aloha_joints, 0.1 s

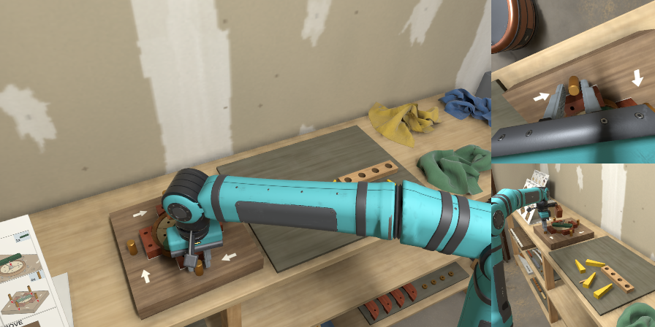R joints -67 5 96 0 79 58, 316 591 943, 0 0 -100, -16 99 0, 28. Camera -212 538 1710, 74 -8 -67, -11 -99 -1
[-1.163, 0.080, 1.682, 0.000, 1.372, 1.005, 0.25]

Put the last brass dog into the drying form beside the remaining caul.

[-1.162, 0.081, 1.682, 0.000, 1.373, 1.004, 0.30]
